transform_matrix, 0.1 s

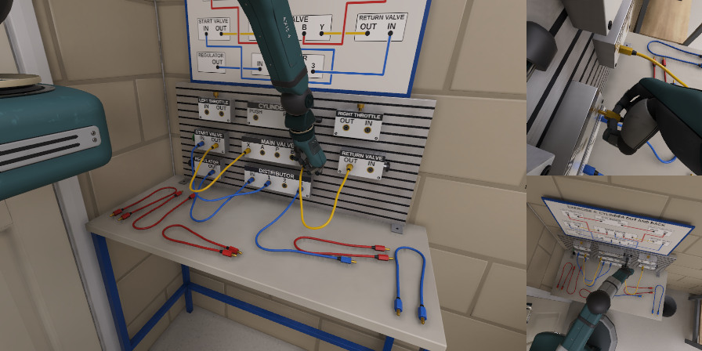R 687 -137 157, 45 50 -74, -1 -82 -57, 0, tips 17 35 106, 19 56 106, 7 45 63. Camera -61 -391 466, 82 42 -39, 47 -88 2
matrix: 0.892 -0.015 0.451 0.687 -0.266 -0.824 0.500 -0.137 0.364 -0.567 -0.739 0.157; gripper: 0.000; thumb: 0.017 0.035 0.106; index: 0.019 0.056 0.106; middle: 0.007 0.045 0.063

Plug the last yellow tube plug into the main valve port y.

matrix: 0.892 -0.014 0.452 0.691 -0.267 -0.823 0.501 -0.137 0.365 -0.567 -0.738 0.158; thumb: 0.020 0.055 0.093; index: 0.023 0.038 0.095
